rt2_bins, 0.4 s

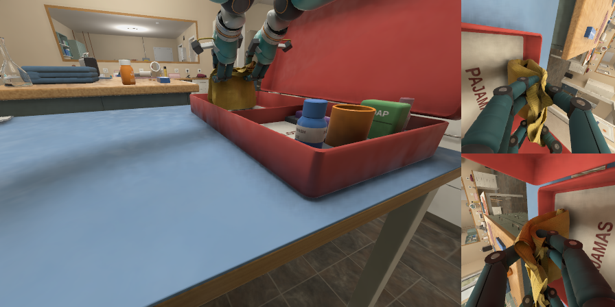R 842 -60 122, 73 28 -62, -55 -29 -78, 1, tips 0 -14 146, 12 4 147, -12 5 148. L 791 38 123, 76 21 -61, 54 32 78, 2, tips 0 13 146, 12 -6 148, -12 -6 148. Base. Head 0 24. Camera 186 0 130, 91 0 -41, 0 -100 0

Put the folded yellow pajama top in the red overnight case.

0 116 122 118 123 139 127 255 128 128 128 128 128 128 128 128 128 116 123 118 123 138 127 255 128 128 128 128 128 128 128 128 128 128 128 128 128 128
